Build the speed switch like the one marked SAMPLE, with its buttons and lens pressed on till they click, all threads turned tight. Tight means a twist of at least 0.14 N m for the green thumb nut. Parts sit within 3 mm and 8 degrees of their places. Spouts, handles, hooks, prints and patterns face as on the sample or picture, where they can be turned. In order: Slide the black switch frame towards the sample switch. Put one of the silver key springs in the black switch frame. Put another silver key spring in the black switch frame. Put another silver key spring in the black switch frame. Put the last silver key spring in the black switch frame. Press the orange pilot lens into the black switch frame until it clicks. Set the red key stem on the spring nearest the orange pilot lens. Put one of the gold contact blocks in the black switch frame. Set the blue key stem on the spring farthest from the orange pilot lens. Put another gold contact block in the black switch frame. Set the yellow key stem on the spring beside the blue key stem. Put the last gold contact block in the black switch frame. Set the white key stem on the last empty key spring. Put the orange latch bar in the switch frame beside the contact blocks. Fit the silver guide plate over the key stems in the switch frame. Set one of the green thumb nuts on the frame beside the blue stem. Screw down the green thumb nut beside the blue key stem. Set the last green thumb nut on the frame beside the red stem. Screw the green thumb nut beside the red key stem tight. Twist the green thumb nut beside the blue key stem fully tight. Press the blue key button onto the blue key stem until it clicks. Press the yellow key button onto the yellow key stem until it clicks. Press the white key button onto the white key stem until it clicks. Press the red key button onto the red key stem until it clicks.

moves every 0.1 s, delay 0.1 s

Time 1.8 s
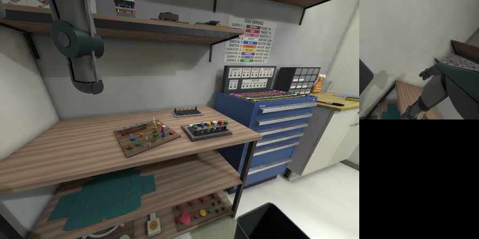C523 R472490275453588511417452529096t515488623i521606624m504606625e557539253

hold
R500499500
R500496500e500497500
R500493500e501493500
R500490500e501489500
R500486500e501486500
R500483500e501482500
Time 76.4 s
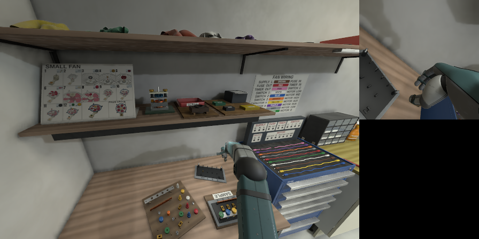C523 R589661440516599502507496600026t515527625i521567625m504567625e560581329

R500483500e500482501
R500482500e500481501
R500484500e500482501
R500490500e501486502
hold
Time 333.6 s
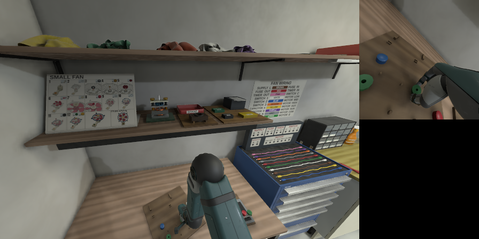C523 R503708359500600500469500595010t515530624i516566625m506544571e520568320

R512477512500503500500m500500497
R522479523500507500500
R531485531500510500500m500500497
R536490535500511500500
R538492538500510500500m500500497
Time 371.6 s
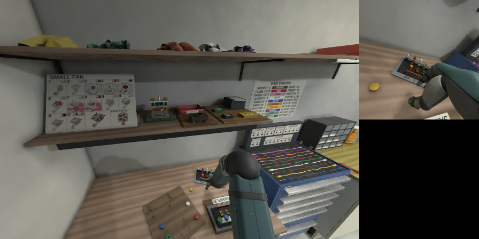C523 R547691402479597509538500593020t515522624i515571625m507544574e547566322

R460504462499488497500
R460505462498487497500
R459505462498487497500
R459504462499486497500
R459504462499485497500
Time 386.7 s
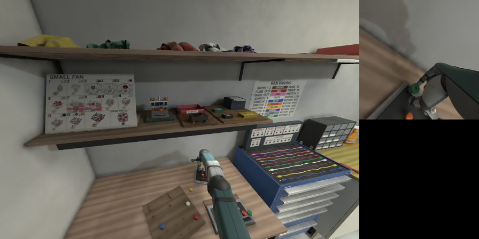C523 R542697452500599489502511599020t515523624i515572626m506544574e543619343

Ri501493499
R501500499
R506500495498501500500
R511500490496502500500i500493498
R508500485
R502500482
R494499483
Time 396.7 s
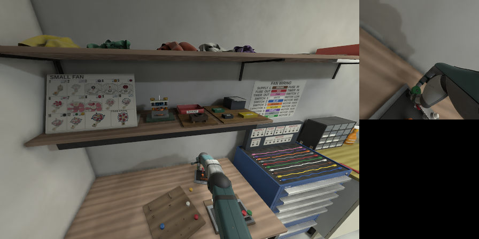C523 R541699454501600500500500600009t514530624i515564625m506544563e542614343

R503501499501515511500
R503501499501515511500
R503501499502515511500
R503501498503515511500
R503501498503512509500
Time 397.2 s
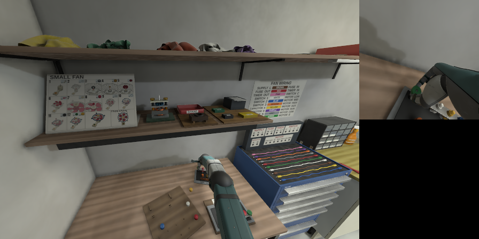C523 R541698454481598506528500596009t514530624i515564625m506544563e544611343

R502501499502508506500
R502501499501504503500
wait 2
Rt503515495i502485495m500501500
R501500499t501505499i501495499
Rt500499500i500501500m500499500
R501500500t500497500i500503500m500499500
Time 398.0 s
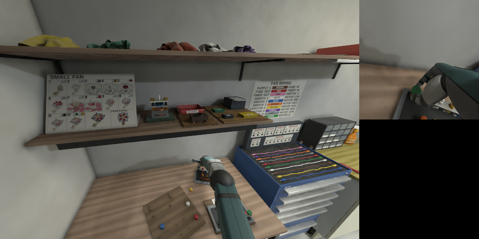C523 R541698454475596511538500593010t514530624i515565625m506545563e544608342

R500500500499497498500t500495500i500505500
R499499500498494495500
R498499501498490492500t500496500i500502500m500500502
R498499501497487490500m500500506
R498499501497486489500t501498500m500499507
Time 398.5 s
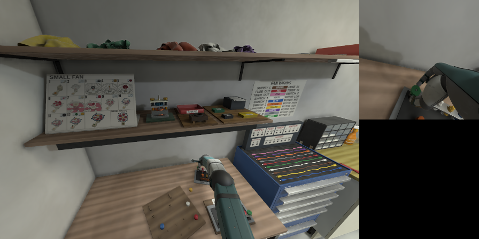C523 R541698454480598506530500596017t514525624i515570625m506544563e544609342

R498500501498485489500m500499507
R497499501499484489500i500501500m500500505
R497500500499484489500
R497500500500485489500
R498500500501485489500m500501502
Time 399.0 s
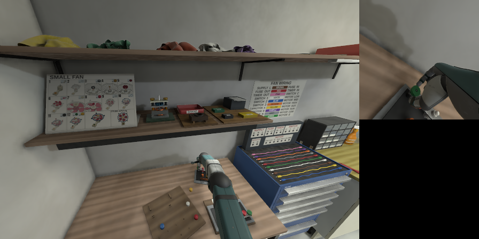C523 R541698454501600500501500600019t515523624i515571625m507543572e543613343

R498500500502485489500
R498500499502485489500
R498500499502485489500
R498500499503486490500
R498500499503490493500
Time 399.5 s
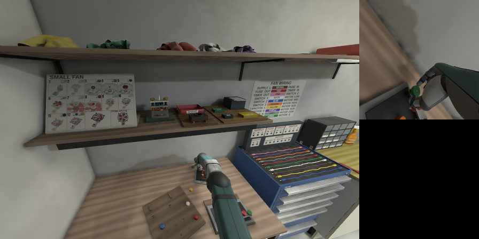C523 R541698454521598506473500596020t515523624i515571625m507544574e541612343

R499500499502494496500
R500501499501497497500
R500500500500498498500
hold
R499500500500500500500
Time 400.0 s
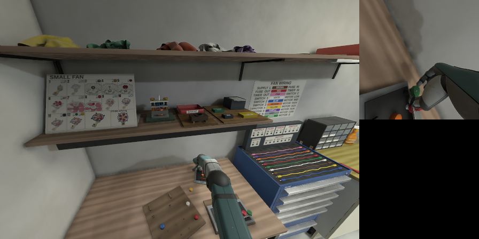C523 R541698454528595512462500592020t515523624i515571625m507544574e540610342

hold
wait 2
Rt500504500i500496500
hold
R500501500499502502500t500504500i500496500
R501501500498506504500t500503500i500496500
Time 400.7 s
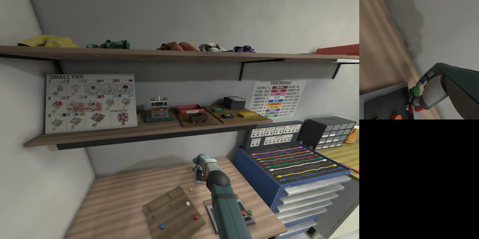C523 R540698454528595512462500593015t515526624i515568625m507544574e540610343

R501501501498509507500t500503500i500496500
R502500501498512509500t500503500i500496500
R502499501497513510500t501500500i500499500
R502500501497513510500t501508498i501492498m500500499
R503500501499514510500t502516495i502484494m500500497
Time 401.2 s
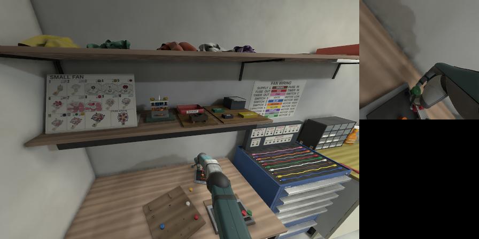C523 R540699454515599503481500598012t515528624i515566626m507544574e541613343

R503500500499514510500t503521493i503479492
R503499500499514510500m500500497
R503499500500514510500t504521493m500500497
R503499499501515510500m500500497
R503500499501515510500m500500497
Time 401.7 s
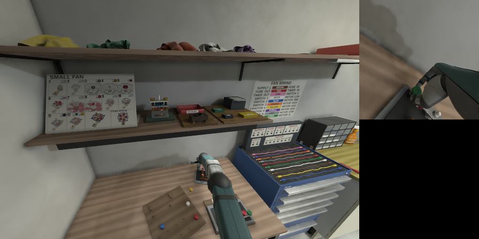C523 R541699454496600500507500600010t514530624i515564625m507544570e543614343

R503500499502514510500
R503500498502513509500m500500497
R503500498502510508500
R503500499502508506500m500500497
hold
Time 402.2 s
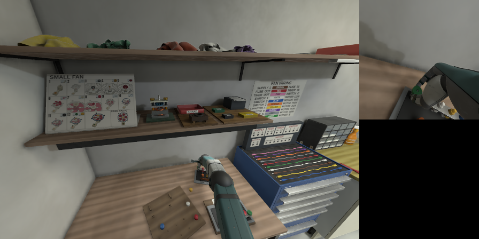C523 R541699454480598506530500596009t513530624i515564625m507544566e544610342

Rt506520493m500501497
R502500499
hold
R502500499500501500500
R502500499501504503500
R503500498502507506500
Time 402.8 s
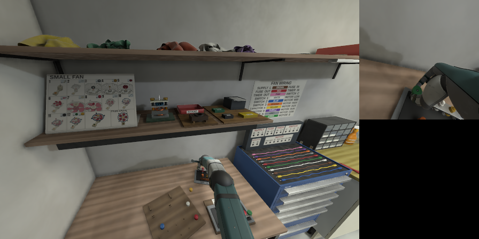C523 R541699454478597508533500594010t513530623i515564625m507545563e544609342

R504500498503510508500t507521493
R504500497504512510500
R504501497505512510500
R504501497505512510500
R504500497505510509500
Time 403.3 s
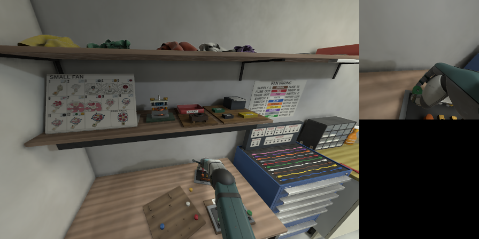C523 R541699454465592521551500586010t514530623i515564625m507545563e544606342

R504500497504507506500
R504500497502504503500
R504500497t505518494i503480493
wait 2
Rt503509497i501489497
R504499498t499500500i499500500
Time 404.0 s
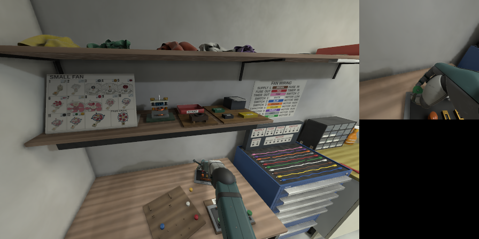C523 R541699454460587528558500582009t515531623i516565625m507545563e545604341

Rt500498500i500502500
Rt500496500i500504500
R502499499498498498500
R501499500497495495500t500498500
R499499501496493493500
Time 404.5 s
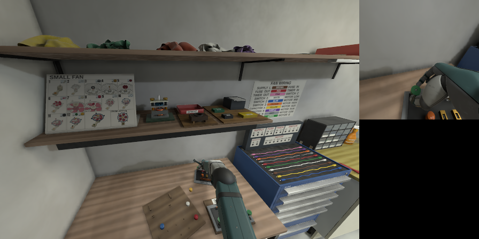C523 R541699454462589526556500583016t515527623i516569625m507545563e545604341

R499499501495491492500t500498500m500500501
R499499501495489491500t500498500m500499505
R498499502495488490500t500497501i499501500m500498507
R498499502496487490500m500498508
R498500501496487490500m499500506
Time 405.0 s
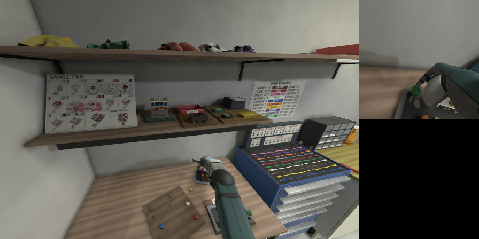C523 R541698454473596511540500592018t514524624i515570625m507543568e544607342

R498499501496486490500i500501500m499500504
R498499501497486489500t501500500
R498500501498486489500m500500502
R498500501499485489500
R497499501499485489500
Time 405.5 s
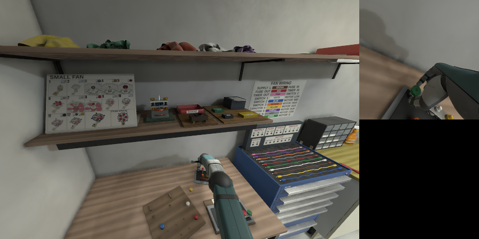C523 R541698454492600501514500599019t515523624i515571625m506543574e543612343

R497500500499485490500
R497500500500485489500
R498500500501485489500
R498499499502485489500
R498500499502486490500
